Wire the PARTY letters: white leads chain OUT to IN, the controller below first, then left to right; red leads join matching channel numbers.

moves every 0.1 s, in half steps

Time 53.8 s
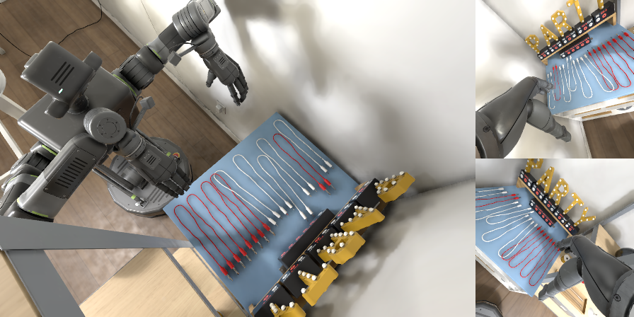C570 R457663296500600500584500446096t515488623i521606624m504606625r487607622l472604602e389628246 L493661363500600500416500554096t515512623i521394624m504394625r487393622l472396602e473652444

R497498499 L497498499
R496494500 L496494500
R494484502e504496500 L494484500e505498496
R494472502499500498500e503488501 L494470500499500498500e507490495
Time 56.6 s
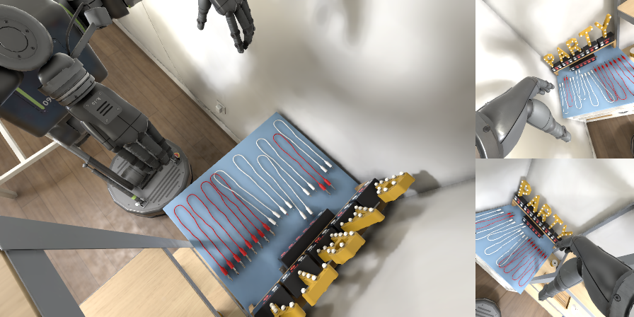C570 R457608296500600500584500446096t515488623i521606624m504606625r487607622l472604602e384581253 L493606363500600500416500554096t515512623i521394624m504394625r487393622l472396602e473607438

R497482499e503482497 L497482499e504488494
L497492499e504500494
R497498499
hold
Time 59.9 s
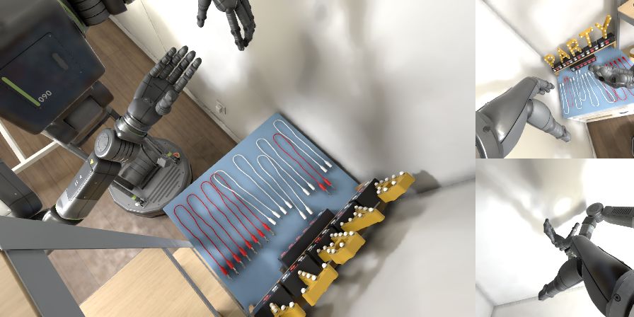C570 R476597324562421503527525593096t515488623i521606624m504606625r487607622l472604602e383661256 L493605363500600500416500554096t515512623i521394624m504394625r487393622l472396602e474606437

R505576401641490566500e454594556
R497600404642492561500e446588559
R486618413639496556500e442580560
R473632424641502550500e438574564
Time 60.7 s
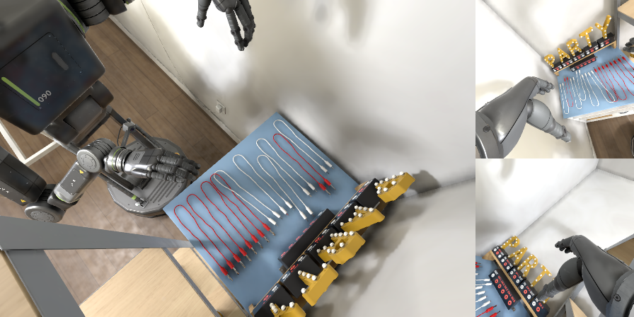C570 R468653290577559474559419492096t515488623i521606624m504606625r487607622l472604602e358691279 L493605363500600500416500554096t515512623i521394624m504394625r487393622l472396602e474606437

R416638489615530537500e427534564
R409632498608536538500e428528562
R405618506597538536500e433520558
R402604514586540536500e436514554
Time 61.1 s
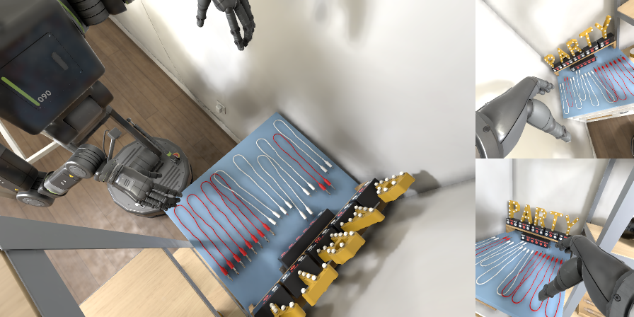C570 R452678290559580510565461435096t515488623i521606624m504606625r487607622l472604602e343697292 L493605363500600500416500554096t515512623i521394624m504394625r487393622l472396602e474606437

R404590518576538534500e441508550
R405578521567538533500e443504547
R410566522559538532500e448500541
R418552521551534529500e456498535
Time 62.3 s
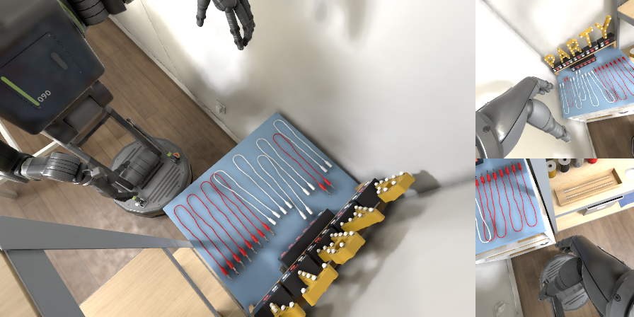C570 R411708303541572556511558419096t515488623i521606624m504606625r487607622l472604602e320697310 L493605363500600500416500554096t515512623i521394624m504394625r487393622l472396602e473606437

hold
R501498497
hold
hold
Li499500500m500507500r500502500
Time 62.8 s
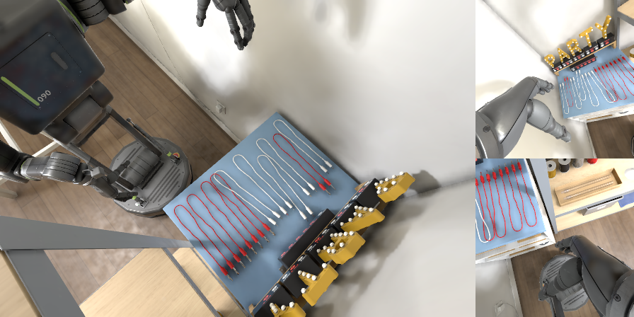C570 R411708303541572556511558419096t515488623i521606624m504606625r487607622l472604602e320697310 L493605363500600500416500554096t515512623i521394624m504394625r487393622l472396602e473606437

Li497500500m500533494r500520501l501508504
Li495500500m501555473r501551487l503537506
Li495500500m502551457r502562458l507561486
Lm502528461r502542447l506553460
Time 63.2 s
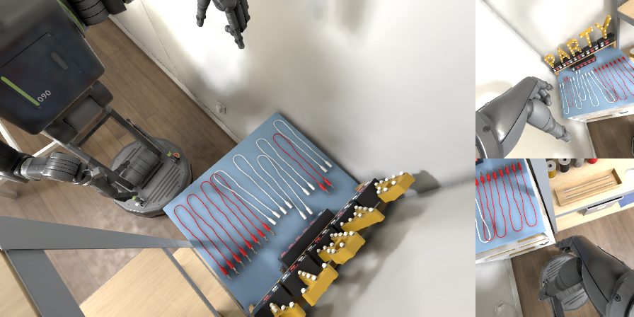C570 R411708303541572556511558419096t515488623i521606624m504606625r487607622l472604602e320697310 L493605363500600500416500554079t515512623i517395624m504440609r488432616l474420609e473606437

Lm501509478r502515462l505527456
Lm500503492l501504474
Lm500500494l500500491
Lr500500498
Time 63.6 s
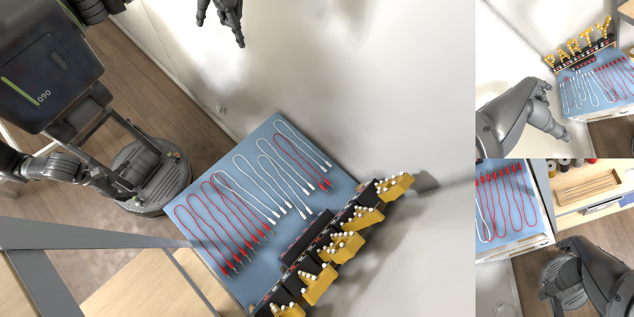C570 R411708303541572556511558419096t515488623i521606624m504606625r487607622l472604602e320697310 L493605363500600500416500554071t515512623i515395624m506457578r490460569l479461564e473606437

L500500496t500496501i500510502r500500497l500500496
L501500493t500490501i500516501
L503502490t500489501i500516497e499494498
Lt500488500i500512491e498494501
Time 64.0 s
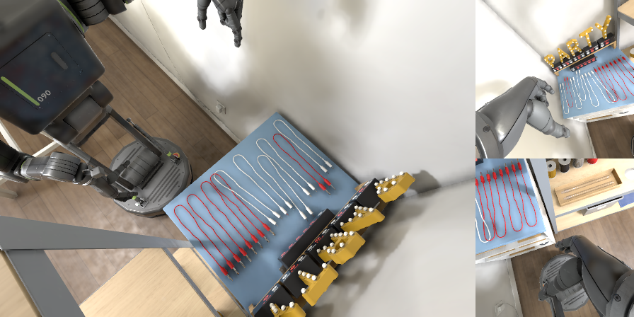C570 R411708303541572556511558419096t515488623i521606624m504606625r487607622l472604602e320697310 L493605363500600500416500554058t515505624i515408625m506456574r490460566l479461560e474606437

Lt500489495i501511483
Lt500488488i501510486
Lt500488483i501510492
Lt500491487i501510498
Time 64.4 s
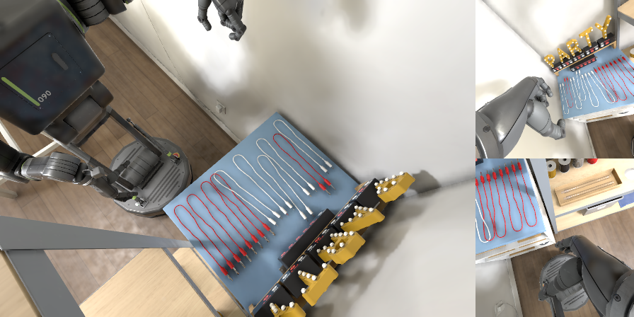C570 R411708303541572556511558419096t515488623i521606624m504606625r487607622l472604602e320697310 L493606362500600500416500554032t516488614i516424608m506456574r490460566l479461560e473605437

Lt501489493i501512500
L498498496t501490498i500505500
L498498494t502489499i501505500
Lt501492500
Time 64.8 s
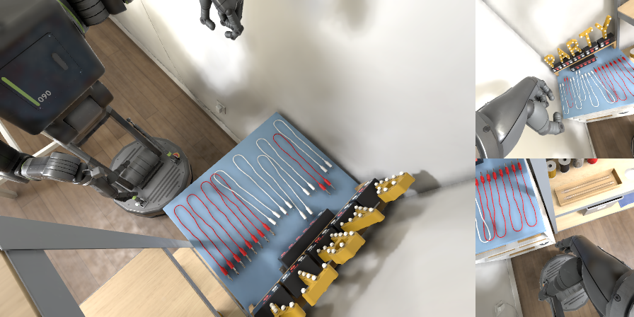C570 R411708303541572556511558419096t515488623i521606624m504606625r487607622l472604602e320697310 L493606362500600500416500554017t517477607i517434608m506456574r490460566l479461560e473605437

Lt501494500
Lt500500499i501506498r500500499l500500499
Lt500504500i500501500r500499500
Lt500499500
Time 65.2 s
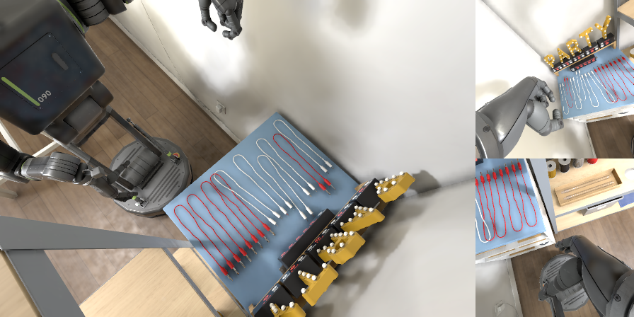C570 R411708303541572556511558419096t515488623i521606624m504606625r487607622l472604602e320697310 L493606362500600500416500554009t518472606i518439607m506456574r490460566l479461559e473605437

L500498496t501491497i501507497m500500499r500500499l500500499
L501500493t500499500i500499500m500500501r499500500l500500501
L504504488499498498500t500500501m500500501
L506510483498498496500t500503501i499495502m500500501r500500501e507512486
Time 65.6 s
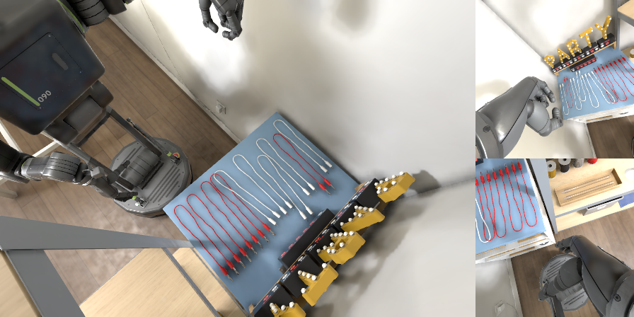C570 R411708303541572556511558419096t515488623i521606624m504606625r487607622l472604602e320697310 L494606361500600499416501554006t518469606i518439607m506456574r490460566l478461560e474605437

L507514475498496496500e511518480
L508518471496496495500e514526475
L511520468494494496500e514530475
L511524463493494494500e515536472
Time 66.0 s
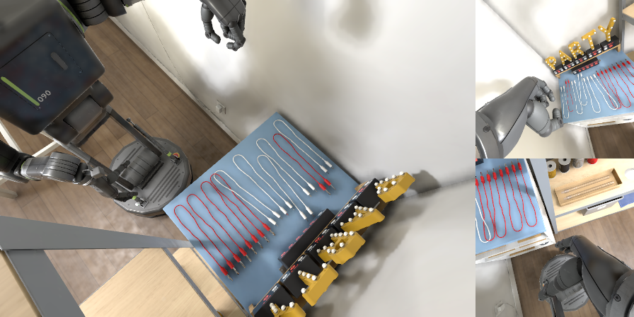C570 R411708303541572556511558419096t515488623i521606624m504606625r487607622l472604602e320697310 L496609356503600497414505551008t518469606i518437608m506456575r490460566l478461560e476610432

L512526461491492493500e512542467
L513530458487492495500e513554462
L513534458485490495500e510560466
L514540460483488496500e506570463
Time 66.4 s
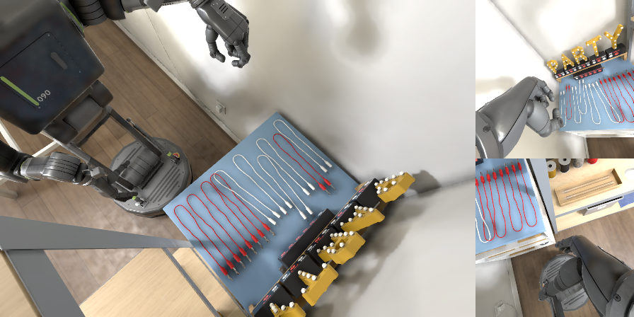C570 R411708303541572556511558419096t515488623i521606624m504606625r487607622l472604602e320697310 L498615349507599490412511546008t518469606i518437608m506456575r490460566l478461560e479621425

L513540462480484498500e501574461
L514544466477482501500e495584461
L515548472475478502500e488590464
L517552482474474504500e479594470
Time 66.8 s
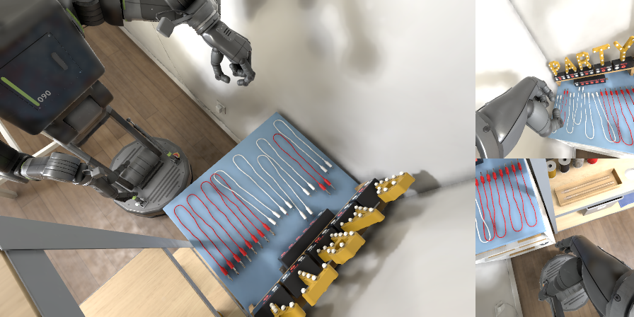C570 R411708303541572556511558419096t515488623i521606624m504606625r487607622l472604602e320697310 L501623341509597476408517534008t518469606i518437608m506456575r490460566l478461560e478637418

L519556492473470507500e470598473
L521560504473466507500e460600477
L521566515473462509500e451604481
L521572530474458511500e440602486
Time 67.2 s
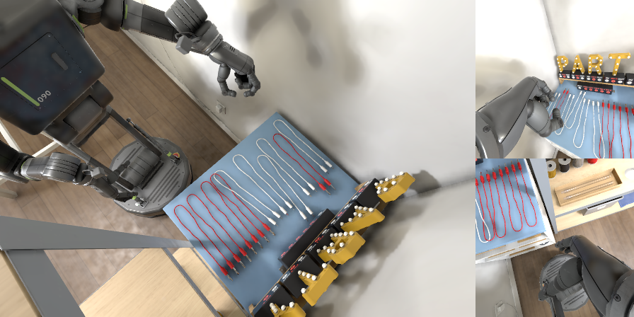C570 R411708303541572556511558419096t515488623i521606624m504606625r487607622l472604602e320697310 L506635340512591460402517509008t518469606i518437608m506456575r490460566l478461560e470658413

L521576546475454512500e432598491
L518582560477450514500e423592497
L513590575482446514500e414586501
L506590588486444514500e409578505
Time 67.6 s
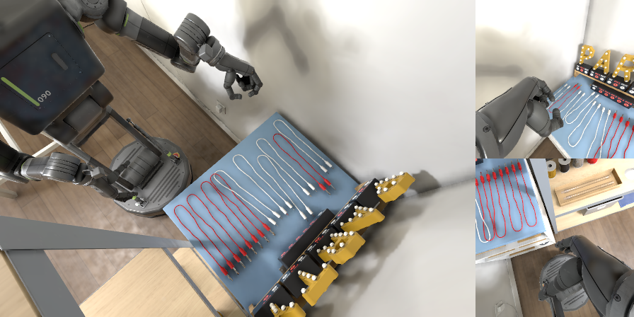C570 R411708303541572556511558419096t515488623i521606624m504606625r487607622l472604602e320697310 L510651350520584449404507474008t518469606i518437608m506456575r490460566l478461560e454677412

L499594598490442513500e406570508
L489592606495444513500e406560513
L481588612498444512500e406550513
L473582613501446513500e407540514
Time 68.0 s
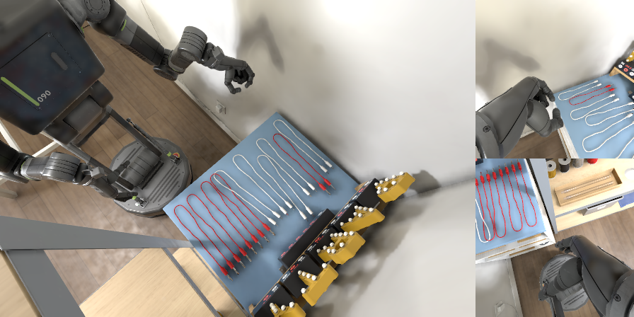C570 R411708303541572556511558419096t515488623i521606624m504606625r487607622l472604602e320697310 L509673375533583455425494434008t518469606i518437608m506456575r490460566l478461560e435690414

L464578614505448511500e409532515
L458568610508452510500e415524515
L454558605510456509500e424518514
L452546595511460506500e432512513
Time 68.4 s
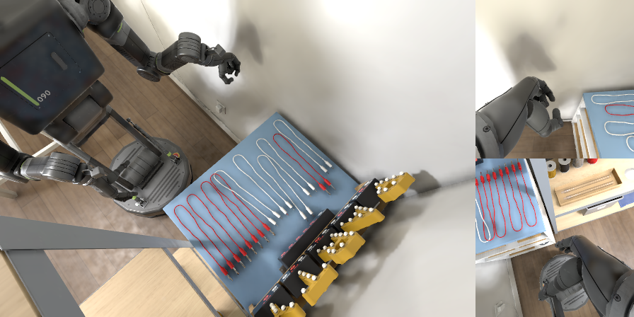C570 R410708303541572556511558419096t515488623i521606624m504606625r487607622l472604602e320697310 L501687399540587471452493413008t518469606i518437608m506456575r490460566l478461560e416696418

L456538583511464506500e440508512
L461530568511470506500e450504510
L466520555509476505500e460502508
L474514541508484503500e470502506
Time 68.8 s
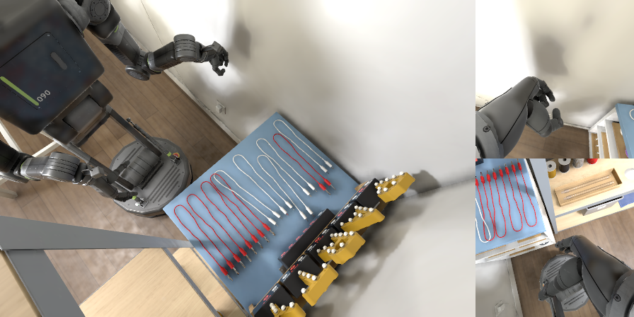C570 R411708303541572556511558419096t515488623i521606624m504606625r487607622l472604602e320697310 L492694415542590486473498404008t518469606i518437608m506456575r490460566l478461560e405697420

L483508526505490502500
L490504513503494501500
hold
hold
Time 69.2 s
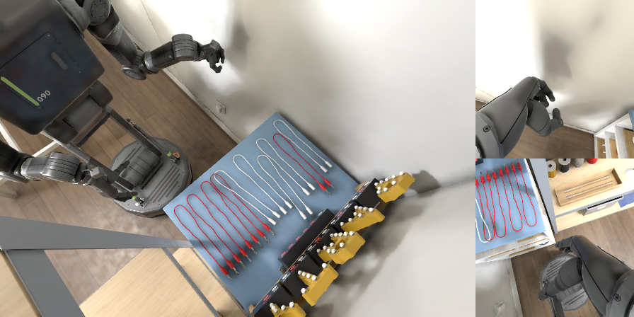C570 R411708303541572556511558419096t515488623i521606624m504606625r487607622l472604602e320697309 L489695419542590490478499403008t518469606i518437608m506456575r490460566l478461560e402697420

hold
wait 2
L504498498
hold
hold
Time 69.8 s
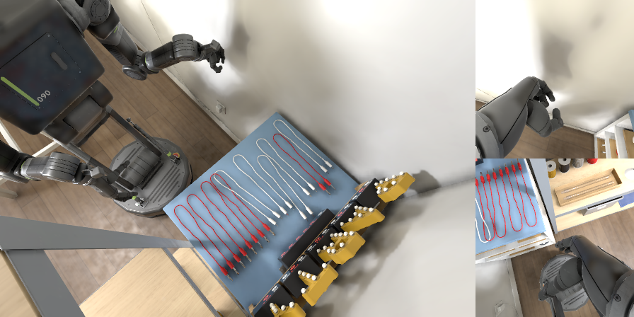C570 R411708303541572556511558419096t515488623i521606624m504606625r487607622l472604602e320697309 L490695419542590490478500403008t518469606i518437608m506456575r490460566l478461560e403697420

hold
B500501498
B501502493
B501505484
L502500499 B502509474
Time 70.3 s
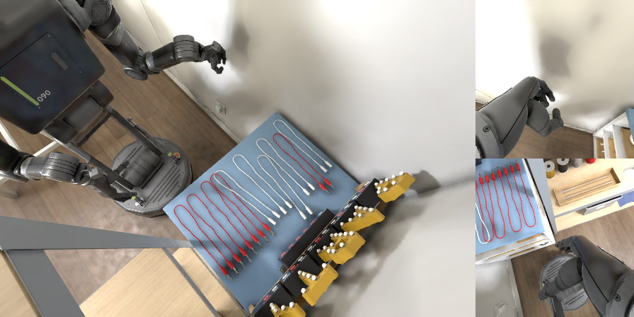C570 R410708303542572556510558419096t515488623i521606624m504606625r487607622l472604602e320697311 L491695418542590489476500403008t518469606i518437608m506456575r490460566l478461560e405697420

B503512466
B504514458
B504517451
B505519443
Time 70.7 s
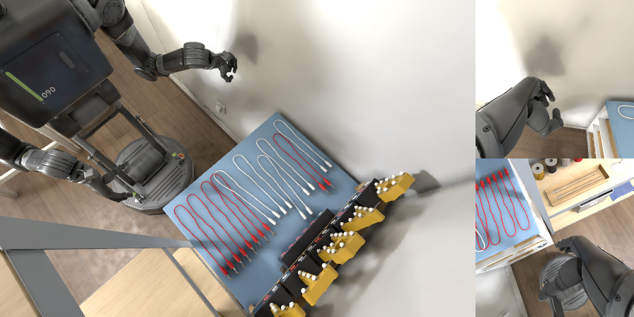C570 R408708302549572550499558418096t515488623i521606624m504606625r487607622l472604602e319697322 L503695405540590484464500407008t518469606i518437608m506456575r490460566l478461560e417697419

B506521437
R502500499 B507523431
B507524427
B507525424
